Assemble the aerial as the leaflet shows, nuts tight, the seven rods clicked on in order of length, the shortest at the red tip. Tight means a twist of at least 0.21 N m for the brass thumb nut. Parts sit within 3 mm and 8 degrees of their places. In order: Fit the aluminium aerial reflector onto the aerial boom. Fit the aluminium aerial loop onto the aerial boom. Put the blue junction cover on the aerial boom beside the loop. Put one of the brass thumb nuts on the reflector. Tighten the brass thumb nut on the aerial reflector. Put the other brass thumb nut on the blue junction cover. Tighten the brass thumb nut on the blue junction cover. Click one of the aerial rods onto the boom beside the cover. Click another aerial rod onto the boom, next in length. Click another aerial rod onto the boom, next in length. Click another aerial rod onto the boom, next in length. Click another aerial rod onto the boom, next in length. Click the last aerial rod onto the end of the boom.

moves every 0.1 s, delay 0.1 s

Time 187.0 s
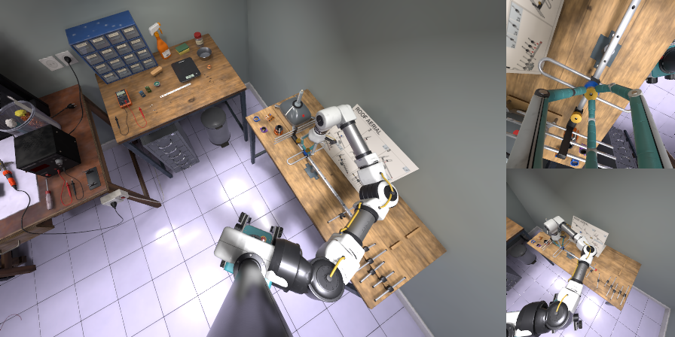C569 R576728364500600500408500460020t500484698i516507699m488510699e615668284

R498498498500521500500
R498498498500521500500
R498498498500521500500i447476468m547465467
R498498498500521500500
R498498498500521500500e498506501
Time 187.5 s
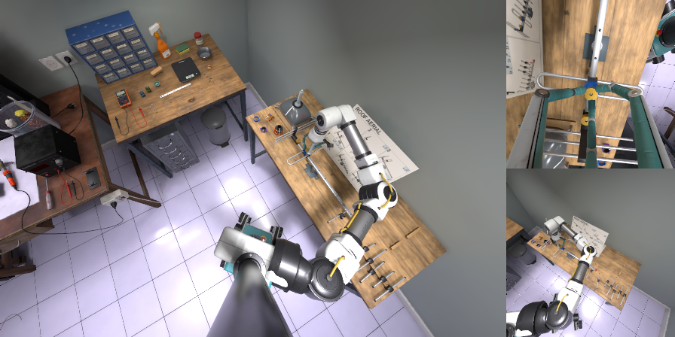C569 R576728364500600500400500491020t500484698i516507699m487510699e615668284

R498498498500521499500i446477468m546464467
R498498498500520499500
R498497498500514500500i445479467m545463467
hold
R498498499500503500500
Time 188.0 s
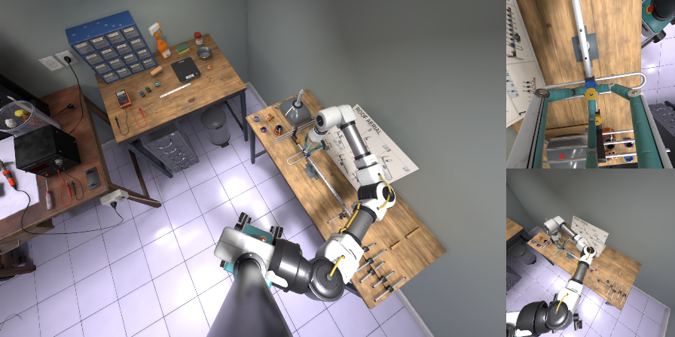C569 R576728364500600500402500520020t500484698i516507699m488511699e615670284

Rm545462467
Ri444480468m545461467
R498497498500501500500
R498497498500506500500
R498498499500511500500
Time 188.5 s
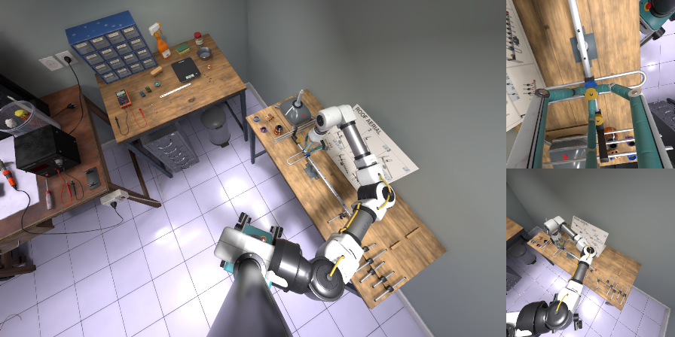C569 R576728364500600500403500522020t500484698i516507699m488510699e615670284

R498498499500511500500t501538483i444481467m544460467
hold
hold
hold
Rt501529488i458481478m537473478
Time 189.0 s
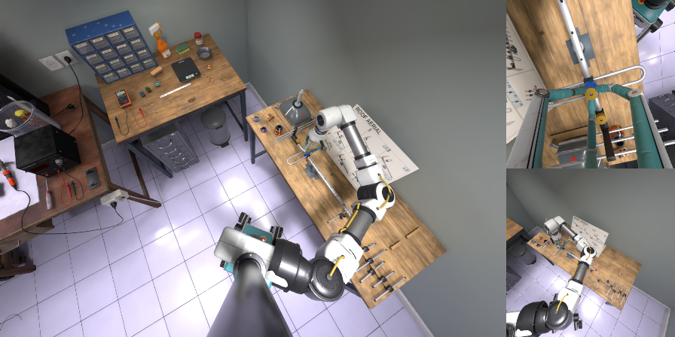C569 R576728364500600500405500532020t500484698i516507699m488510699e615670284

Rt500510497i484495495m512488495
Rt500499500i500501500m499500500
Rt500499500i500501500
Rt500499500i501501500m498500500
R498498499t500499500i501501500m499500500
Rt500497500i503502500m497501500
Rt500497500
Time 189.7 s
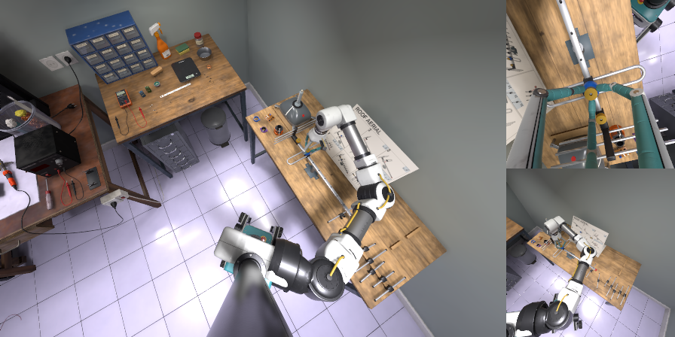C569 R576728364500600500406500533027t500481699i519508699m485513700e615670285

hold
Rt500499500i500502500m497500500
R499497499t500498501i500502500m497499500
R500487497500499499500
R502476493500498499500
R507477482500495500500m499500500e515484488
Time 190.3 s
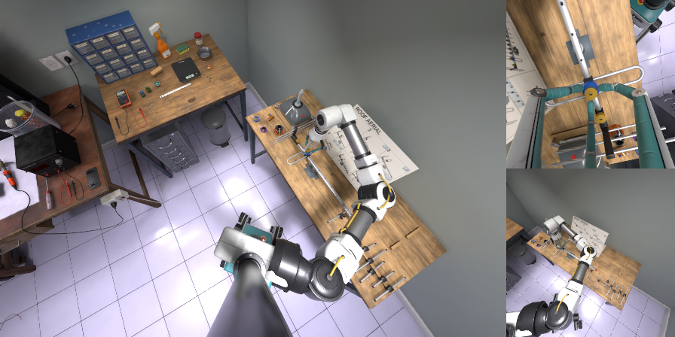C569 R576726363500600500405500533035t500476699i521512699m480512700e615670284

R513487469500492500500e525487474
R522498453500488500500
R527503441500484500500
R530505434499482500500
R531505432499481500500
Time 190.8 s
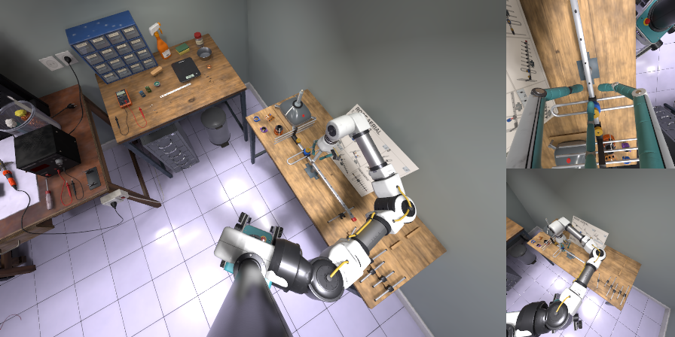C569 R585722346501600501401500516036t500476700i521512699m479513700e626666272

R531505431499481500500
R531506431499481500500
R531505431499481500500
R531505432499482500500
R531505432499482500500
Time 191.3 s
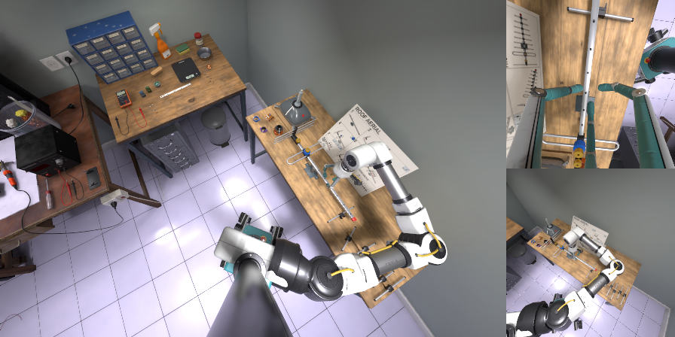C569 R599725316500600501401501487036t500476700i521512699m479513700e639665241

R531506431499482500500
R531505431499481500500
R531505431499481500500
R531505432499481500500
R531505432499481500500
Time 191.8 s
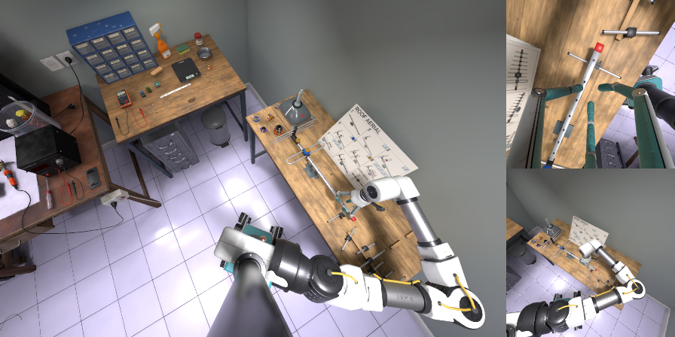C569 R613728286500600501409501459036t500476700i521512699m479513700e640657204

R531505432499481500500
R531505432499481500500
R531505431500481500500e460464435
R531505432500481500500
R531505431500481500500
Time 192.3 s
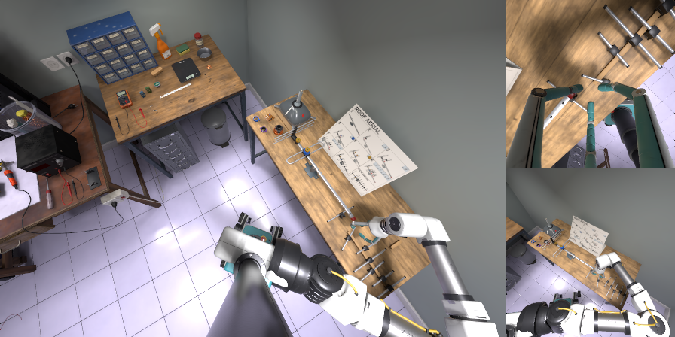C569 R628732255500600500424500434036t500476700i521512699m479513700e628640171

R531506432500481500500
R529505436500483500500
R526506443500485500500e467489471
R519511457500488499500e478498481
R512516472500492499500
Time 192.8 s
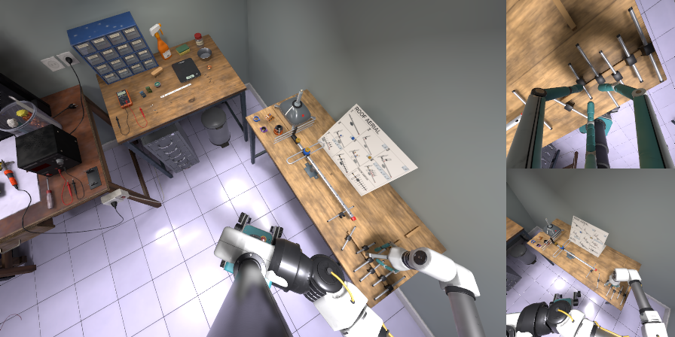C569 R641735228499600501444500417036t500476700i521512699m479513700e609629152

R506516486499495499500
R502512495499498500500
R500507500
R499504501
hold
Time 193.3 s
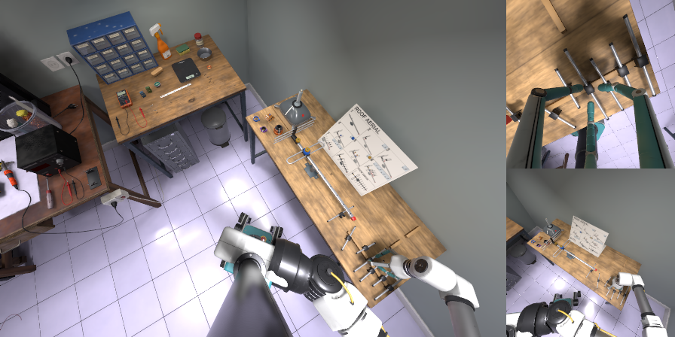C569 R644741222500600500449500414036t500476700i521512699m479513700e607630150

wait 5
R499499501
hold
hold
hold
R497509502
